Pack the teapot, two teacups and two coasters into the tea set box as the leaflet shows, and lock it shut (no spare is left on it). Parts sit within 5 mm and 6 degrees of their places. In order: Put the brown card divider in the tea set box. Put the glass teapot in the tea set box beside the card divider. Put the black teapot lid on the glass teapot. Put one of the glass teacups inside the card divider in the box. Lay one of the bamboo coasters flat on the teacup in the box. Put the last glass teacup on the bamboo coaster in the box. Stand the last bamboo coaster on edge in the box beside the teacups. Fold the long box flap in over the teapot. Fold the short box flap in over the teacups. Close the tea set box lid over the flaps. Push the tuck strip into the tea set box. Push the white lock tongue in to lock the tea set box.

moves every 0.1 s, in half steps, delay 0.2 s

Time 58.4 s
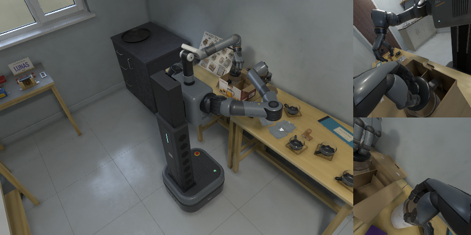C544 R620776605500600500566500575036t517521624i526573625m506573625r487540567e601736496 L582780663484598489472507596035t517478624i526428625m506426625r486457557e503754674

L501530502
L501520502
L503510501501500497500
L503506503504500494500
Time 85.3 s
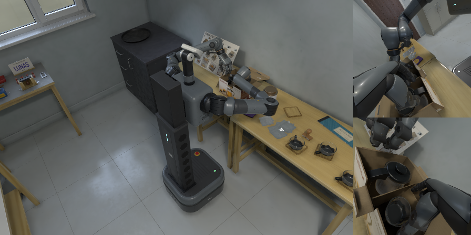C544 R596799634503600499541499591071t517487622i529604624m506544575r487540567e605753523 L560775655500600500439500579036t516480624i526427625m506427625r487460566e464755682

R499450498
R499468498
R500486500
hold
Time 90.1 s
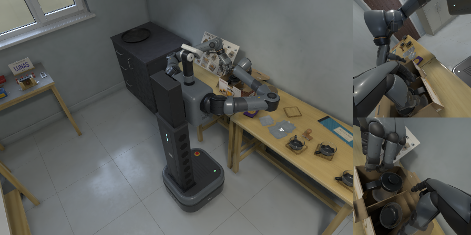C544 R596782634503600499541500591071t517487622i529604624m506544575r487540567e606745524 L560775655500600500439500579036t516480624i526427625m506427625r487460566e464755682

R580474481500492500500
R597472475499490498500
R607474467499490498500
R609480462500490500500
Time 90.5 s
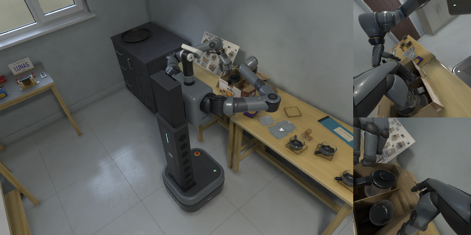C544 R607779631503600499538500592071t517487622i529604624m506544575r487540567e606743519 L560775655501600500439500579036t516480624i526427625m506427625r487460566e464755682

R608486458502490499500
R607496450501490497500e497490474 Le500498500
R601508445499490498500
R597522440499492498500
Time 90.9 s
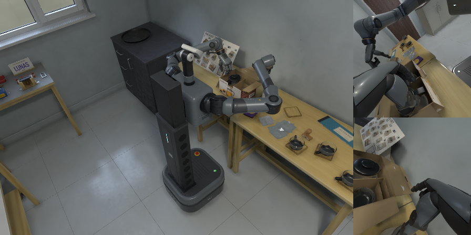C544 R630774623504600500531499595071t517487622i529604624m506544575r487540567e605741513 L560775655501600500439500579036t516480624i526427625m506427625r487460566e464756682

R588538438499492498500
R581552431499490498500
R571562433501490497500
R562572432499490498500
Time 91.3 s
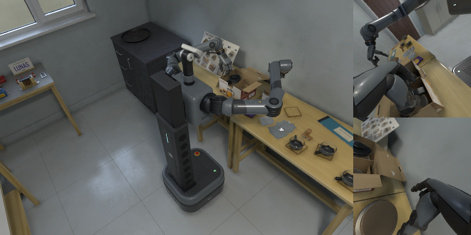C544 R651779611505600500524499597071t517487622i529604624m506544575r487540567e605742508 L560775655501600500439500579036t516480624i526427625m506427625r487460566e464755682

R554578433499490498500
R548584435499490498500e496522489
R541588438499490498500
R534584443501490497500
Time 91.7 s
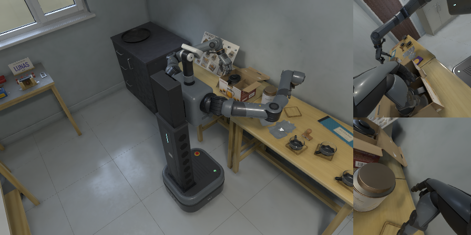C544 R666794596506600500517499599071t517487622i529604624m506544575r487540567e604747504 L560775655501600500439500579036t516480624i526427625m506427625r487460566e464755682

R526576450502492499500
R519556465500494500500
R511536479
R505516490
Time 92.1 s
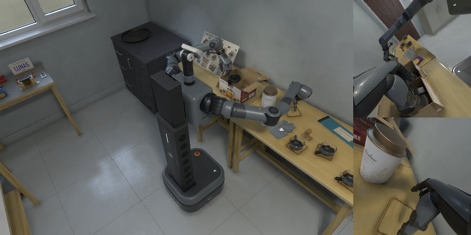C544 R673812583507600501510498600071t517487622i529604624m506544575r487540567e602754503 L560775655500600500439500579036t516480624i526427625m506427625r487460566e464755682

hold
R500498500
hold
hold
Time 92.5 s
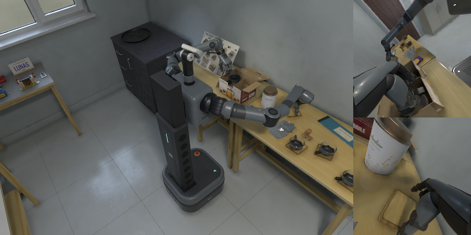C544 R675817580507600501508498600071t517487622i529604624m506544575r487540567e602756504 L560775655500600500439500579036t516480624i526427625m506427625r487460566e464755682

hold
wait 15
R498514501499500498500
R496528501
R498534501
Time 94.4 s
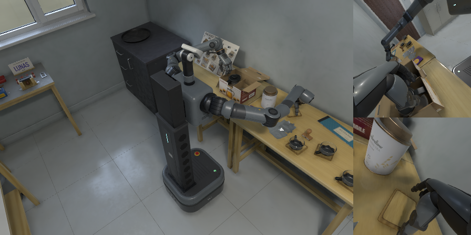C544 R675817580507600501508498600071t517487622i529604624m506544575r487540567e602756504 L560775655500600500439500579036t516480624i526427625m506427625r487460566e464755682

R499528498500502500500
R498516501
R498504501
hold
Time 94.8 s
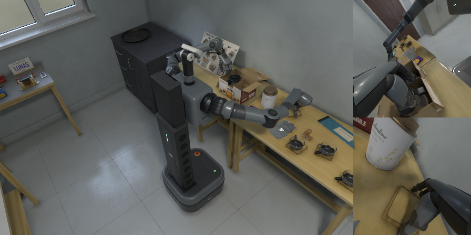C544 R675823580507600500509499600071t517487622i529604624m506544575r487540567e602758504 L561775655500600500439500579036t516480624i526427625m506427625r487460566e464755682

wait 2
R500502500
R500506500
R500508500
R502510499t500503501i500499500
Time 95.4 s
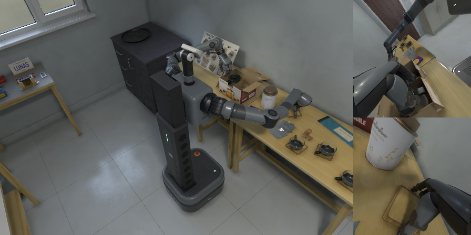C544 R675824580508600501509499600071t517487622i529604624m506544575r487540567e602759504 L560775655500600500439500579036t516480624i526427625m506427625r487460566e464755682

Rt499512502i499494501
R500510500t499510502i499492501
Rt500511503i500496501m500500499r500500499
Rt501514503i499493502m500500497r500500497
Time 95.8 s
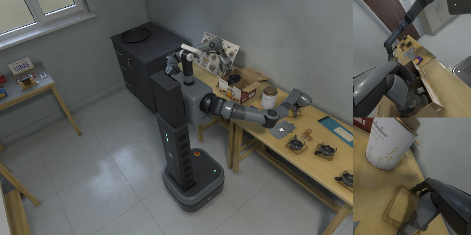C544 R675824581508600501509498600068t517489622i529602625m506544575r487540567e602759505 L560775655501600500439500579036t516480624i526427625m506427625r487460566e464755682

R501512497i500492502
Rt502515503m500500497r500500497
Rm500500497r500500497
Rt502514503m500500497r500500497
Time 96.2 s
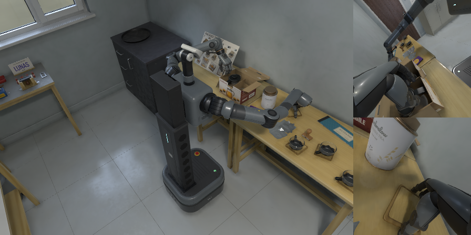C544 R675824581508600501509498600067t516490622i529602625m506544572r487540564e602759505 L560775655501600500439500579036t516480624i526427625m506427625r487460566e464755682

hold
Rm500500497r500500497
hold
hold
R499504498m500500497r500501498 L498500507500492500500
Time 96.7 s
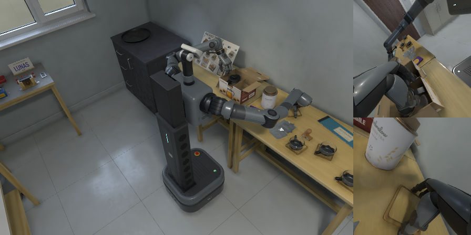C544 R675824581508600501509498600067t516490622i529602625m506544568r487540561e602759505 L560775655501600500439500579036t516480624i526427625m506427625r487460566e464755682

R499496498 L491500516500484500500
R499480498 L480500531500470500500
R500460500500504500500m500501498r500501499 L469500543501456502500
R496432501500518500500 L461500551501448502500
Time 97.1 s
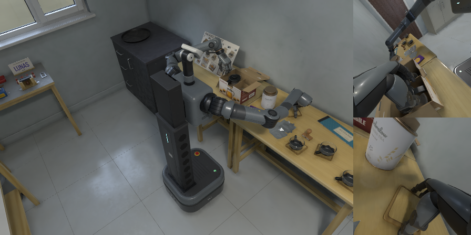C544 R675823580507600501509499600066t516490622i529602625m506544565r487541558e602759504 L559775656501600500435500576036t516480624i526427625m506427625r487460566e462755682

R493410505500532500500t499507500i500499500r500501499 L461500555500446500500
R488396507500544500500t499504500r500501499 L462500553500448500500
R484412508500540500500t499495498i501507497m500499512r500498510 L470500541500458500500
R489454506500522500500i501508497 L486500520500480500500
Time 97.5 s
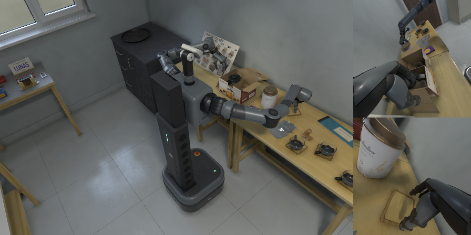C544 R674813581507600500518499598049t518503625i527591628m506545563r487542557e601753499 L553775665500600500414500551036t516480624i526427625m506427625r487460566e445748680

Rt500494499
Ri500500499
R503502501
hold
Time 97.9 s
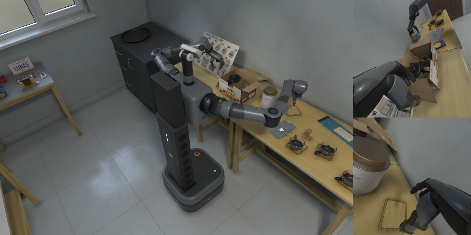C544 R672798582508600498539499592054t517500623i528596625m506544574r487540566e600747494 L548775672500600500405500530036t516480624i526427625m506427625r487460566e438742677

Rt500498500i500501500
R500512500500494500500t500493500i501507500
R504532500500484500500t500489498i501511498
R510554503500472500500
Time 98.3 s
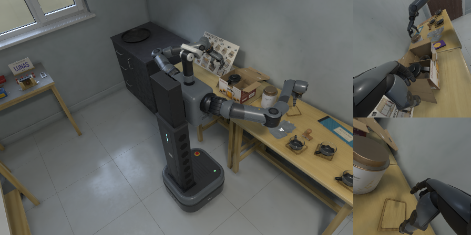C544 R672798582507600498539499592055t517498624i528595625m506544575r487540567e600747495 L548775672500600500405500530036t516480624i526427625m506427625r487460566e438742677

R512572504500460500500
R508570505500462500500
R508554504500470500500
R504530500500482500500
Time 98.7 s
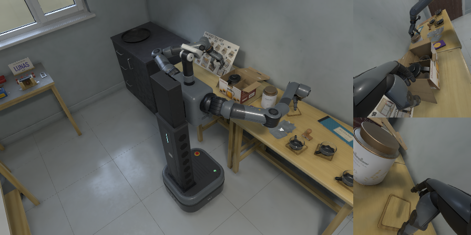C544 R674809582507600500520499598068t517488622i529602625m506544575r487540567e602753500 L548775672500600500405500530036t516480624i526427625m506427625r487460566e438742677

hold
hold
hold
R500500500
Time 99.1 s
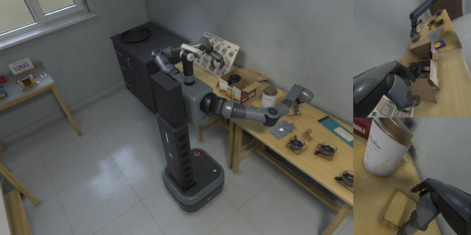C544 R675817583507600501506499600069t517487622i529601625m506544575r487540567e603757506 L548775672500600500405500530036t516480624i526427625m506427625r487460566e438742677

hold
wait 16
R500516500
R500530500
R500536500
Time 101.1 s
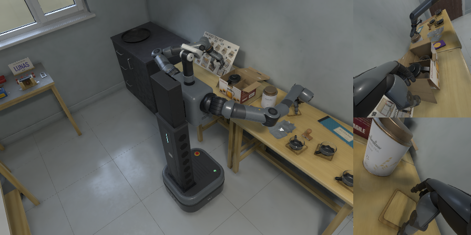C544 R675817583507600501506499600069t517487622i529602625m506544575r487540567e603757506 L548775672500600500405500530036t516480624i526427625m506427625r487460566e438742677

R500530500
R500516500
R500504500
hold
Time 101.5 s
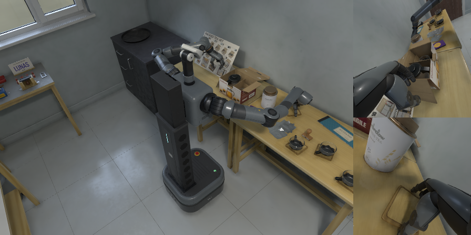C544 R675823583507600501506499600069t517487622i529602625m506544575r487540567e602760507 L548775672500600500405500530036t516480624i526427625m506427625r487460566e438742677

R500502500i500505498
hold
Ri501506498
R500502500
R500504500
R500506500
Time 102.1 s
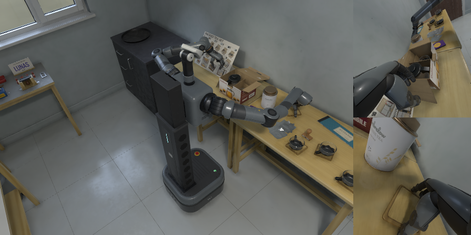C544 R675824583507600501506499600071t517487622i529604624m506544575r487540567e602760508 L548775672500600500405500530036t516480624i526427625m506427625r487460566e438742677

R500506500
R500506500t500510503i499496502
R502508499t500512502i499490502
Rt500509502i499489502
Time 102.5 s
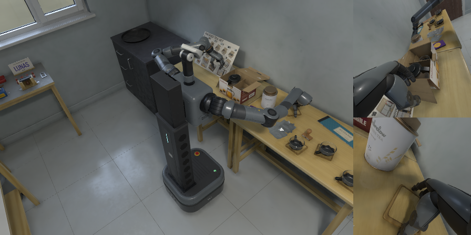C544 R675824583507600501506499600073t517487621i529608623m506544575r487540567e602761508 L548775672500600500405500530036t516480624i526427625m506427625r487460566e438742677

R500510500t500513502i499493502m500500499r500500499
Rt501516502i499491503m500500497r500500497
Rt501517503i499490504
Ri499488503m500500497r500500497
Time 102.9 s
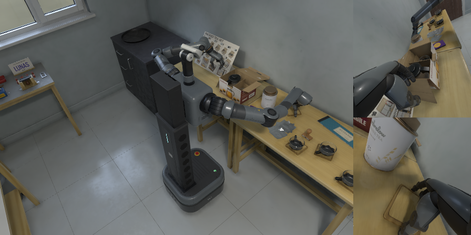C544 R675824583507600501506499600067t516490622i529603624m506544575r487540567e602761508 L548775672500600500405500530036t516480624i526427625m506427625r487460566e438742677

Ri499488503m500500497r500500497
Rt502515502m500500497r500500497
hold
Rt502517502m500500497r500500497
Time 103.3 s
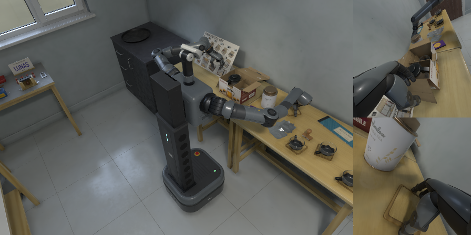C544 R675824583507600501506498600066t516491622i529602625m506544571r487540563e602761508 L548775672500600500405500530036t516480624i526427625m506427625r487460566e438742677

hold
R500512500
Rm500500497r500501498
hold
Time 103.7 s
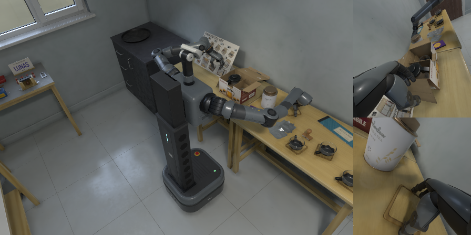C544 R675824583507600501506498600065t516492623i529602625m506544567r487540559e602761508 L548775672500600500405500530036t516480624i526427625m506427625r487460566e438742677

R503502501500500500500
R500502500m500501498r500501499
R500502500498500501500
R500494500
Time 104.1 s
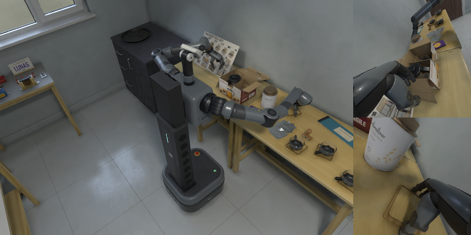C544 R675823583507600502506498600064t516493623i529603625m506544565r487541558e602761508 L548775672500600500405500530036t516480624i526427625m506427625r487460566e438742677

R498484501
R500472500
R500470500
R500480500t500505500i500496499r500501499
